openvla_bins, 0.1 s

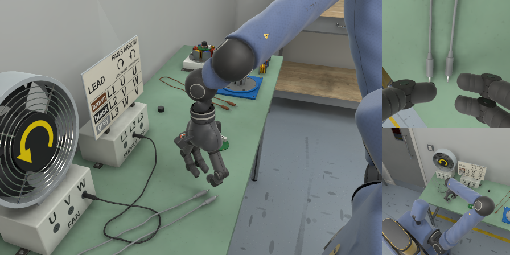R 38 133 880, 6 87 49, -57 -38 73, 22, tips 0 -23 158, 15 22 160, -15 22 160. Base. Camera 1517, -1 -82 -57

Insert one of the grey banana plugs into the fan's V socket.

122 137 131 128 130 129 37 128 128 128 128 128 128 128 128 128 128 128 128
